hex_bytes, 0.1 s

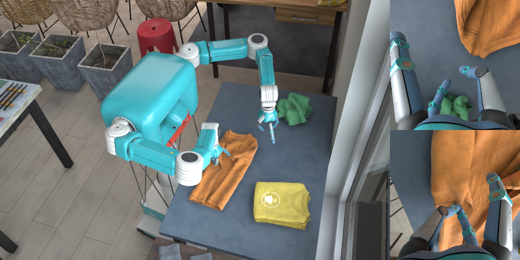R -69 1335 1003, 0 100 1, 45 0 -89, 0, tips 0 3 121, 75 0 122, 0 8 126, -75 0 122. L 184 1274 1127, 0 100 -2, -99 -1 -15, 27, tips 0 20 123, 96 0 109, 0 -20 123, -96 0 109. Base. Camera 1369, -9 74 67, 99 12 0

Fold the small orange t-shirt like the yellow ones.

7FF7FE7E28297FF800FFF8007D38358168007F88008238417EC8007F3800800800800800800C9D800800800800800800800800800800800800800800800
